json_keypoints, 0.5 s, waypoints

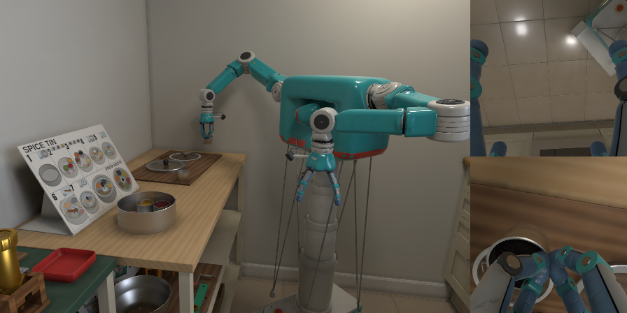R 280 -582 145, -1 0 -100, 99 16 -1, 1, tips 0 -6 123, 8 0 122, 0 8 123, -7 0 123. L 376 311 148, 0 0 -100, 0 -100 0, 126, tips 0 73 123, 73 0 123, 0 -73 123, -73 0 123. Base. Camera 1064 943 492, -52 -82 -26, -85 53 2
{"right": {"points": [280.6, -581.8, 265.0, 269.1, -583.4, 145.1, 289.9, -580.0, 144.9], "thumb": [0.0, -6.4, 122.7], "index": [8.1, 0.0, 122.1], "middle": [0.0, 8.0, 123.2], "ring": [-6.6, 0.0, 123.0]}, "left": {"points": [376.3, 310.5, 268.1, 376.2, 237.5, 148.1, 376.0, 383.6, 148.1], "thumb": [0.0, 72.7, 123.1], "index": [72.8, 0.0, 123.1], "middle": [0.0, -72.8, 123.1], "ring": [-72.8, 0.0, 123.1]}, "base": [0.0, 0.0, 0.000]}

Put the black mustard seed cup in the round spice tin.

{"right": {"points": [280.8, -582.0, 265.1, 269.7, -583.5, 145.2, 289.5, -580.2, 145.0], "thumb": [0.0, 8.5, 113.4], "index": [-11.7, 0.0, 109.2], "middle": [0.0, -15.3, 107.6], "ring": [15.2, 0.0, 107.9]}, "left": {"points": [375.9, 310.5, 268.3, 375.9, 237.5, 148.3, 375.7, 383.6, 148.3]}, "base": [6.6, -0.2, 0.016]}
